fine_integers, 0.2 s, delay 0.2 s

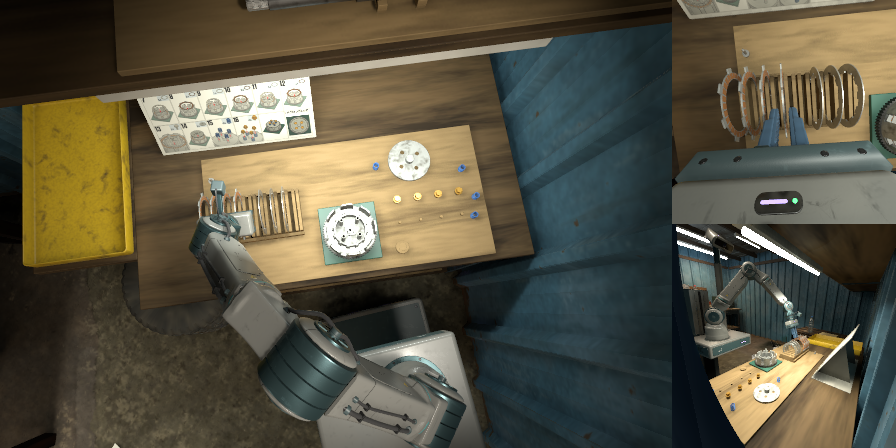R 538 302 143, 38 -4 -92, -10 -100 0, 13. Base. Camera 284 122 1128, 18 -5 -98, -23 -97 0
53828,30218,14273,30550,-1457,6070,1252,0,0,0

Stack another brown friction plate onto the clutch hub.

53814,30256,12836,30557,-1441,6095,1252,-4,2,-5
